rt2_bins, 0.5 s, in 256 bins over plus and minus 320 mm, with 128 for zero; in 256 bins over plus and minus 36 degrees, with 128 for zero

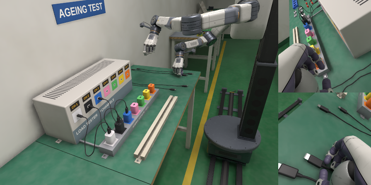R 430 145 -5, -12 0 -99, 1 100 0, 3, tips 18 33 106, 18 59 107, 6 43 74, -10 41 66, -22 39 60. L 612 356 215, 12 0 -99, 0 -100 0, 10, tips 18 -29 107, 18 -65 108, 6 -44 74, -10 -40 66, -21 -40 59. Base. Camera 142 1469 608, 39 -78 -49, -91 -41 -7

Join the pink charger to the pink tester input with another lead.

0 128 128 128 128 128 128 248 128 127 128 128 126 128 128 128 128 128 128 128 128 128 128 128 128 128 128 128 128 227 128 128 128 128 128 128 128 128 128 128 128 128 128 128 128 128 128 128
